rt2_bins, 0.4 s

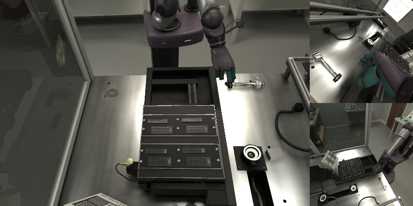R 467 178 961, -2 10 -100, 99 15 0, 40, tips 15 19 125, 23 75 126, 6 75 125, -10 40 66, -22 39 59. Base. Camera 1159 -148 1706, -63 3 -78, 12 99 -6

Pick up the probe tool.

0 117 183 116 135 129 90 148 128 128 128 128 128 128 128 128 128 128 128 128 128 128 128 128 128 128
